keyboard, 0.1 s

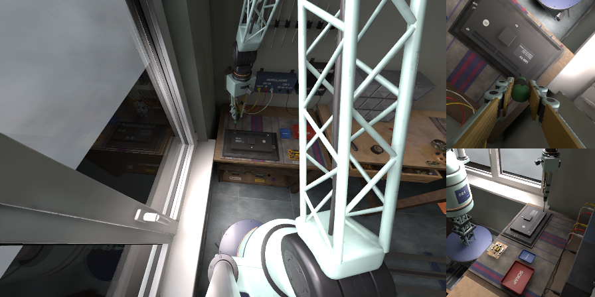R 86 638 658, 0 100 0, -89 0 -46, 31. Camera 882, 0 84 54, 100 0 0

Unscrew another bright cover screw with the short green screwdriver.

> q7 x30
